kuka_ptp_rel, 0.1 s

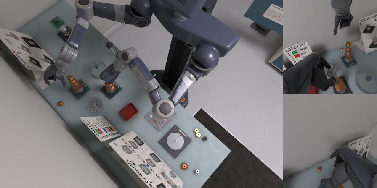R joints 43 98 -83 76 61 -79 94, 659 -277 274, 27 22 -94, 63 -78 -1, 48, tips 15 4 125, 15 89 126, 6 43 74, -10 41 66, -21 39 59. L joints 1 89 -77 99 51 -89 102, 435 -142 245, 0 -36 -93, -100 -1 1, 14, tips 15 -25 124, 15 -63 125, 7 -45 63, -10 -42 56, -22 -42 51. Torso joints 598. Base. Camera 633 339 1300, -23 -24 -94, -71 71 0

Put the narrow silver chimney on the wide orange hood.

R: GRIP(47.9)
L: PTP_REL {A1 -0.12, A2 -0.01, A3 -0.01, A4 -0.14, A5 -0.04, A6 0.02, A7 -0.01}
L: GRIP(0.5)
